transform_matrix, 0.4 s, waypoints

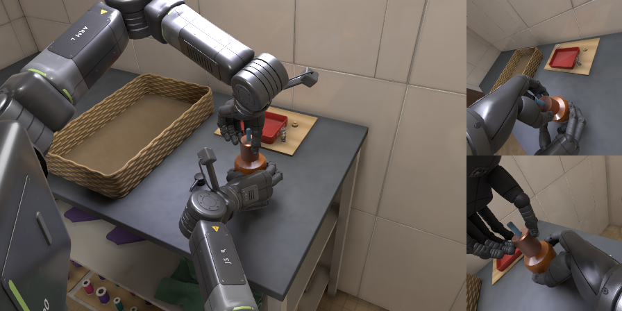R 421 318 893, 14 90 -41, 99 -16 0, 64, tips 16 8 124, 25 87 125, 6 88 125, -10 43 56, -22 42 51. L 423 321 972, 1 0 -100, 11 -99 0, 32, tips 16 -22 124, 22 -69 126, 4 -70 125, -12 -62 122, -28 -64 109. Base. Camera 261 -326 1472, 15 77 -63, 97 -24 -7
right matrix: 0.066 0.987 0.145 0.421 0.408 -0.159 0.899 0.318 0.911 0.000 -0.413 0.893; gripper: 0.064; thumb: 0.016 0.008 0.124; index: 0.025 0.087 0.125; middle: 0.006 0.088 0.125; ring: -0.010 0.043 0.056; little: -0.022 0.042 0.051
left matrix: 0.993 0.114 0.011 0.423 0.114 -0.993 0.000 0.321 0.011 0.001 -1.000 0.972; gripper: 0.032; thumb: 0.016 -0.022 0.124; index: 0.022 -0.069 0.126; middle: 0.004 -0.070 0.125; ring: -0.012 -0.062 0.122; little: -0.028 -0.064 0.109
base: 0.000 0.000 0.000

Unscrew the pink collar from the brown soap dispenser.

right matrix: 0.071 0.987 0.146 0.422 0.412 -0.163 0.897 0.318 0.909 -0.003 -0.418 0.889; gripper: 0.049; thumb: 0.017 0.057 0.111; index: 0.022 0.062 0.122; middle: 0.005 0.062 0.119; ring: -0.011 0.043 0.055; little: -0.022 0.041 0.051
left matrix: 0.976 0.217 0.001 0.423 0.217 -0.976 0.001 0.321 0.001 -0.001 -1.000 0.972; gripper: 0.017; thumb: 0.019 -0.044 0.118; index: 0.020 -0.054 0.122; middle: 0.005 -0.061 0.122; ring: -0.012 -0.063 0.122
